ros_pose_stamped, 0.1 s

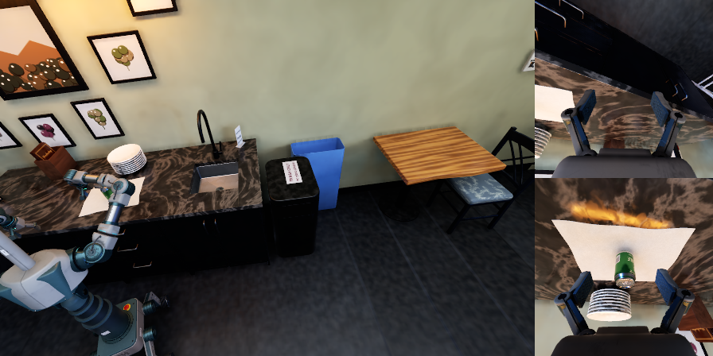R 556 -162 316, 34 -3 -94, 8 100 0, 96. L 434 211 271, 26 3 -97, -14 99 -1, 86. Base. Camera -901 -871 1330, 71 -22 -67, -37 -92 -9
right_pose: {position: {x: 0.5559, y: -0.1616, z: 0.3158}, orientation: {x: 0.038, y: 0.985, z: -0.006, w: 0.171}}
right_gripper: {position: 0.0957}
left_pose: {position: {x: 0.4339, y: 0.2106, z: 0.2713}, orientation: {x: -0.070, y: 0.989, z: 0.005, w: 0.129}}
left_gripper: {position: 0.0861}
base: {forward: 0.0000, left: 0.0000, turn_left: 0.000}

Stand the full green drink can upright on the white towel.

finished: true
